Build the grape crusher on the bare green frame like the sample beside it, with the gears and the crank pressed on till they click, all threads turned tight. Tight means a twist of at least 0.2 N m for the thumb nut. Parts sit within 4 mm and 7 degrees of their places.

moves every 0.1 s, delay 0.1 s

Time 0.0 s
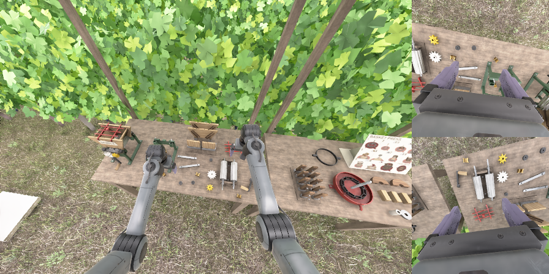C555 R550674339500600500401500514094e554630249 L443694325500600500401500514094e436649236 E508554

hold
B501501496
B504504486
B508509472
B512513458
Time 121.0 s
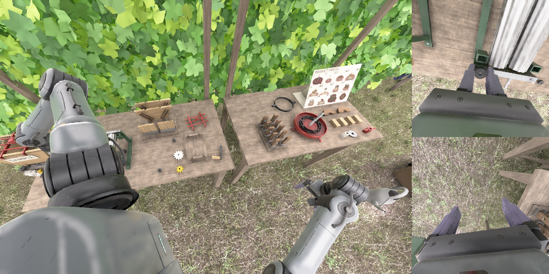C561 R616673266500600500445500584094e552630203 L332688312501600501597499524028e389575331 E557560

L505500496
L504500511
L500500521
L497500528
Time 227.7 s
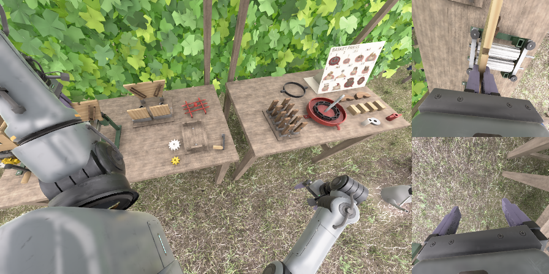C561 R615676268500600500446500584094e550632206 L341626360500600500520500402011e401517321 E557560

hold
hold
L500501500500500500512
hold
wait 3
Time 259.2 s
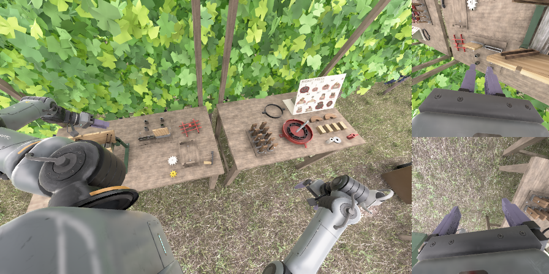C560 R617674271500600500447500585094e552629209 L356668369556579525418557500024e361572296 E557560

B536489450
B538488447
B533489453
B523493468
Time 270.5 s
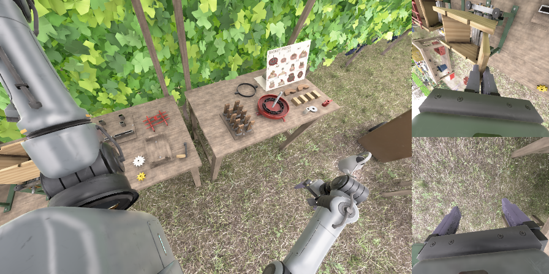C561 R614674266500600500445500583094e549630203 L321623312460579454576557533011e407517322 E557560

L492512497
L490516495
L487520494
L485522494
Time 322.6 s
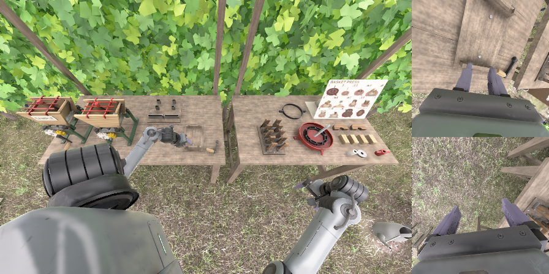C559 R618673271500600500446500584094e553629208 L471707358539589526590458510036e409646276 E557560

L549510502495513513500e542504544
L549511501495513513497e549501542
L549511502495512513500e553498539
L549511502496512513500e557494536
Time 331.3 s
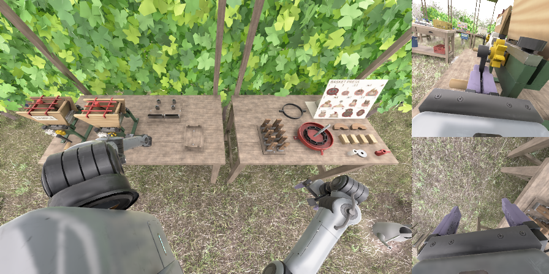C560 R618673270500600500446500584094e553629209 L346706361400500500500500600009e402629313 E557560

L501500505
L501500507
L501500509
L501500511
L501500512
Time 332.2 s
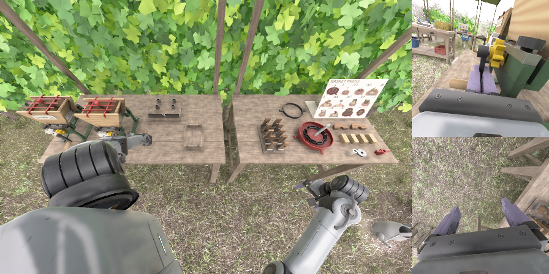C560 R618673270500600500446500584094e553628209 L345706362400498498498498600009e405630315 E557560

hold
L502500509
L502500504
L502500500
L502499498
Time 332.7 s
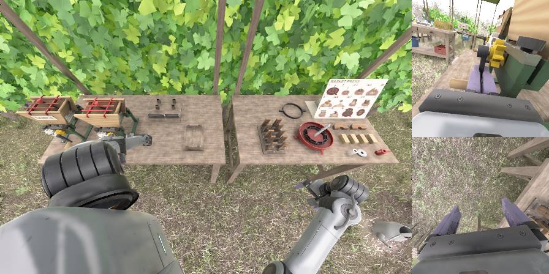C560 R618673270500600500446500584094e553629209 L345706361400499499499499600009e403630313 E557560

L502500498
hold
hold
hold
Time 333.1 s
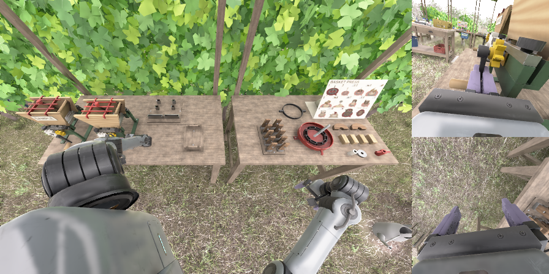C559 R618673271500600500446500584094e553629208 L346706360400501500500500600009e401629312 E557560

hold
L501500499500500501510
L501500499500500501508
hold
hold
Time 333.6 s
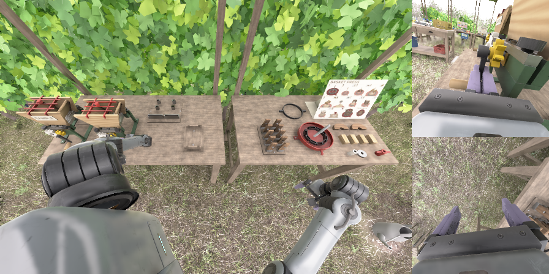C560 R618673271500600500446500584094e553629208 L346706361400500500500500600009e401629312 E557560

hold
L500500499
hold
hold
hold
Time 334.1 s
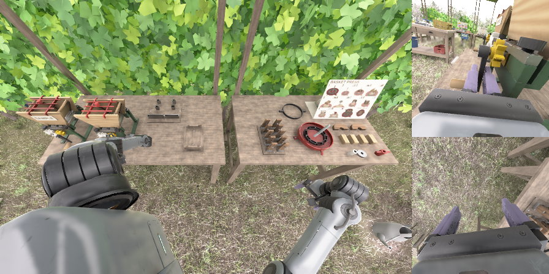C560 R618673271500600500446500584094e553629208 L346706360400500500500500600017e401629312 E557560

L512500500
L522500500
L518500500
Le503500503
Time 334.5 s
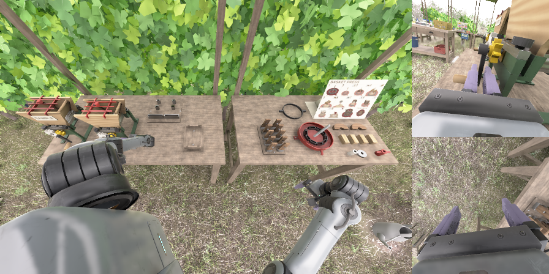C560 R618673270500600500446500584094e553629208 L351706360400500500500500600017e401630312 E557560

Le507500506
Le510501508
Le511501509
Le513501509
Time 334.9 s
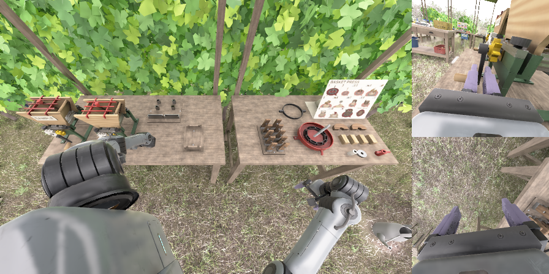C560 R618673271500600500446500584094e553629208 L352706360400500500500500600017e404630314 E557560

L500500500e516502510
Le518502511
Le520502511
L500500500e521502510
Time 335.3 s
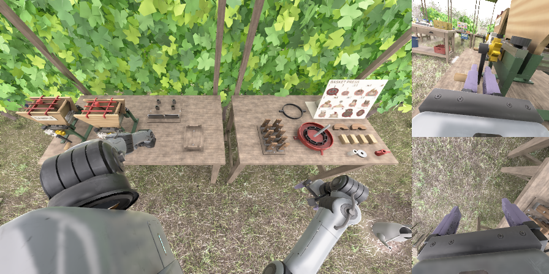C560 R618673270500600500446500584094e553629208 L352706360400500500500500600017e410631318 E557560

L508500500500500500520e521503508
L525500500e518503505
L535500500500500500530e515504503
L531501500e513504502
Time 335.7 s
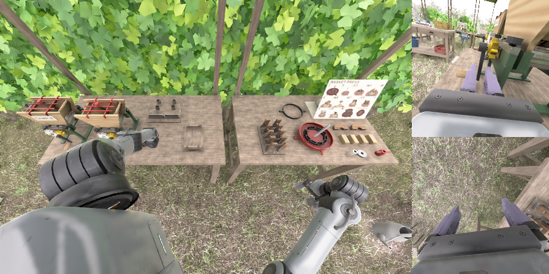C560 R618673271500600500446500584094e553629208 L359706360400500500500500600028e419632322 E557560

L520500499
L508499500
L502499500
hold
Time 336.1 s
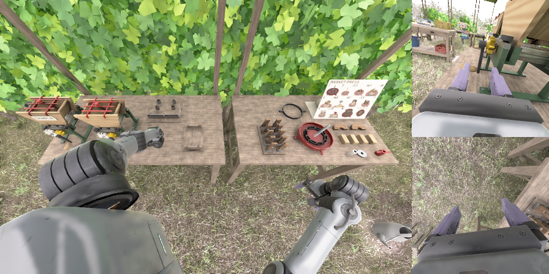C560 R618673270500600500446500584094e553629208 L366706360400500500500500600047e423633322 E557560

hold
hold
hold
hold
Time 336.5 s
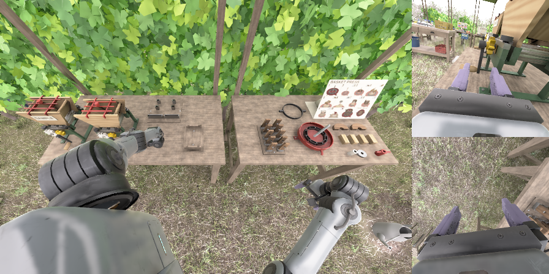C560 R618673270500600500446500584094e553629208 L366705360400500500500500600047e423633322 E557560

hold
hold
hold
hold
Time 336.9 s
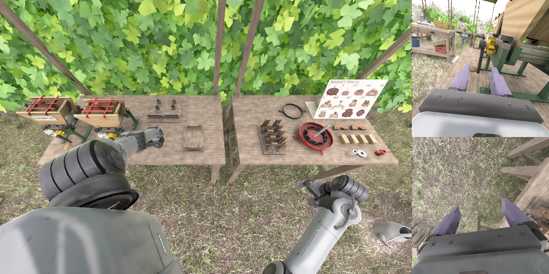C560 R618673271500600500446500584094e553629208 L366705360400500500500500600047e423633322 E557560

done
